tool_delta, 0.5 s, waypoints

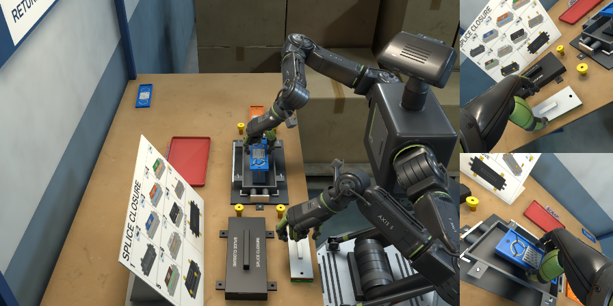R 69 913 1136, 0 100 0, -100 0 3, 33, tips 15 14 124, 15 81 126, 7 44 67, -10 40 60, -21 39 54. L 158 915 787, 0 100 0, 100 0 -3, 61, tips 15 -9 125, 24 -85 126, 7 -85 125, -10 -40 66, -21 -39 60. Base. Camera 996, -2 63 78, 100 2 0

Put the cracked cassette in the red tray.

R500500493500500500485t500507499i501493499m500501497r499502498l500501499 L500500500500500500499t500500500i500500500m500500500r500500500l500500500 B500500500
